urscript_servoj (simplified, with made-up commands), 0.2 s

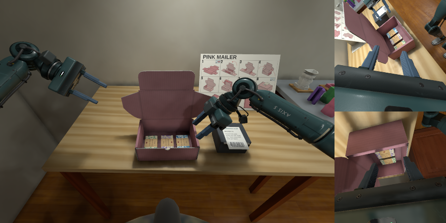R joints 59 42 -58 93 -86 77 -50, 488 -114 132, -2 57 -82, -100 -4 0, 60. L joints 66 49 -47 73 -58 92 65, 521 227 269, -6 -83 -55, -67 45 -60, 50. Torso joints 395. Base. Head 0 40. Camera 114 0 533, 76 0 -64, 0 -100 0
right: servoj([1.0333, 0.7248, -1.0159, 1.6245, -1.4982, 1.3526, -0.8723])
right: rq_move(117)
left: servoj([1.1582, 0.8549, -0.8145, 1.2723, -1.0064, 1.6075, 1.1337])
left: rq_move(139)
set_torso([0.395])
set_base([0.000, 0.000, 0.0000])
set_head([0.0009, 0.7008])

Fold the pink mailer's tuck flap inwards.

left: servoj([1.1351, 0.7847, -0.8033, 1.1706, -0.8935, 1.5368, 1.3427])
set_head([0.0021, 0.7007])
